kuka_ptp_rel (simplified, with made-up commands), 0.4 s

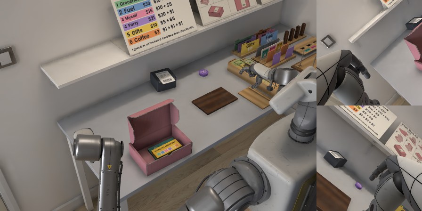R joints 1 70 -18 111 7 -26 61, 629 -476 178, 54 0 -84, 84 8 54, 51, tips 11 5 134, 16 97 135, 7 47 80, -11 44 71. L joints 13 57 14 130 60 -83 19, 558 425 297, 22 -6 -97, -94 25 -23, 34, tips 13 -16 134, 16 -85 135, 7 -47 80, -11 -43 71. Torso joints 703. Base. Camera -289 705 1198, 64 -44 -63, -58 -81 -3

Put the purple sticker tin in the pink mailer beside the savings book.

R: PTP_REL {A1 -0.31, A2 0.06, A3 0.28, A4 0.30, A5 -0.14, A6 -0.07, A7 0.10}
R: GRIP(51.5)
L: PTP_REL {A1 -0.24, A2 0.03, A3 0.33, A4 0.24, A5 0.14, A6 -0.03, A7 0.02}
L: GRIP(34.3)
SET_base({forward 87.4, left -14.7, turn_left -0.05})
